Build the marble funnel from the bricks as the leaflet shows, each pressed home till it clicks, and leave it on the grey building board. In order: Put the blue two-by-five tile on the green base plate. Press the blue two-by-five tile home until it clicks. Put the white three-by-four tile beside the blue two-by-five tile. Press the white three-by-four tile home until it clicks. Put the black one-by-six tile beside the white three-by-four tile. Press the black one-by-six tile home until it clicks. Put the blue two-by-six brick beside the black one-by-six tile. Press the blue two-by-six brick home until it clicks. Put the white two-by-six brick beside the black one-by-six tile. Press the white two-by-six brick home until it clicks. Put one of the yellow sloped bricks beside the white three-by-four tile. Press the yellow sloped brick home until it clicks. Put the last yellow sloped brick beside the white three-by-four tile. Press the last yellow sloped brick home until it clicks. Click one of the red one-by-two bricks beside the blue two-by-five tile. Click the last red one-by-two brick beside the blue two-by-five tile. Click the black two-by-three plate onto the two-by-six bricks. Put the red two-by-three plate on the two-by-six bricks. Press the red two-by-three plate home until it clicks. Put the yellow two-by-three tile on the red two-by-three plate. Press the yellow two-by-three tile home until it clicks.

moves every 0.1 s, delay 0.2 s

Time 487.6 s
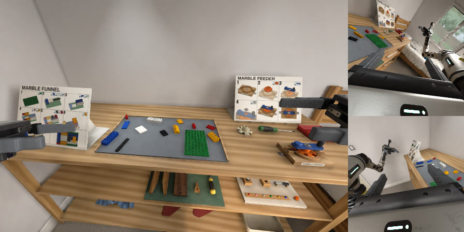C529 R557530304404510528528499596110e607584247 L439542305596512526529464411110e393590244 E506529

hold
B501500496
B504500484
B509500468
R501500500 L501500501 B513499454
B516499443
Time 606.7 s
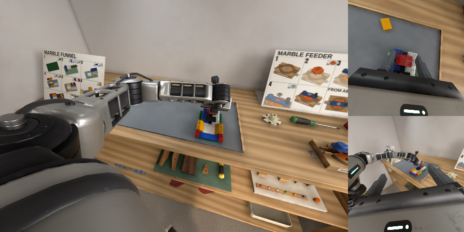C540 R592526255440510579580499560110e597579179 L545594376518573566596500473030e463550339 E543540

hold
L500503500
L500505500
L500506500
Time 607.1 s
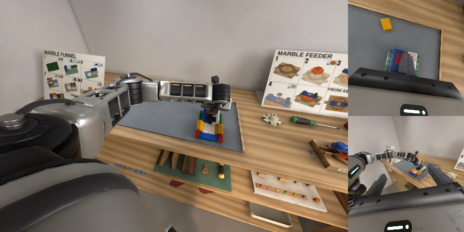C540 R592526255440510579580499560110e597579179 L545594376518573566596500473000e463550339 E543540

L500505500
L500507499
L499510499499500500500
L499510499
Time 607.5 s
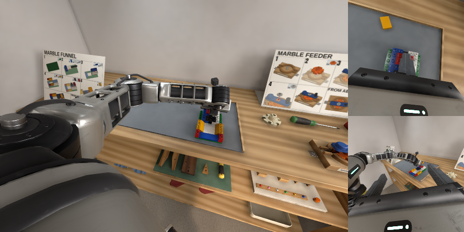C540 R592526255440510579580499560110e597579179 L545596376518573566596500473000e463551339 E543540

L498512499498500502500
L498513499
L497514499497500502500
hold
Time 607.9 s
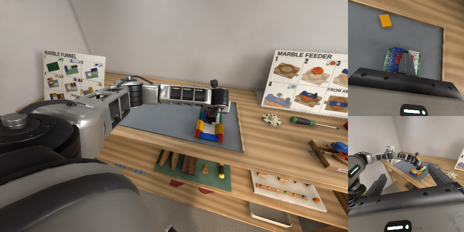C540 R592526255440510579580498560110e597579180 L546597376518573566596500473000e464552339 E543540

hold
L499506499499500501500
L500497501500500500500
L499488504500499500500
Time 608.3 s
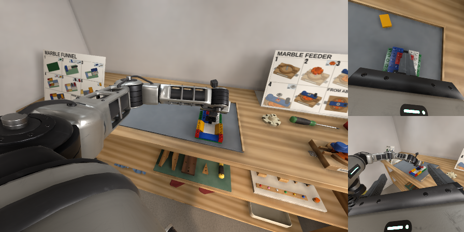C540 R592526255440510579580499560110e597579180 L545597376518573566596500473000e463552339 E543540

L497481510500497500516
L490486526499490500500
L484494544499483500532
L481498555500479500500
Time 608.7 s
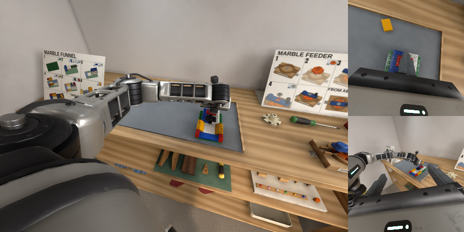C540 R592526255440510579580499560110e597579180 L543592381514573567598500480016e464550340 E543540

L479500557501478500512
L480501552501480500500
L484502543500483500500
L490508528500489500500
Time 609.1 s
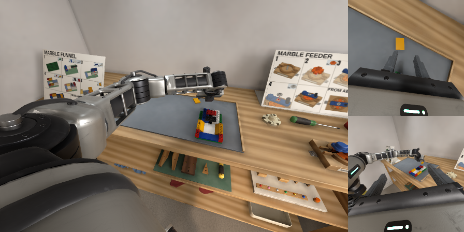C540 R592526255440510579580499560110e597579179 L536592402495573568600500507044e473548339 E543540

L495513514501495500500
L498512505
L500508501
L501505500
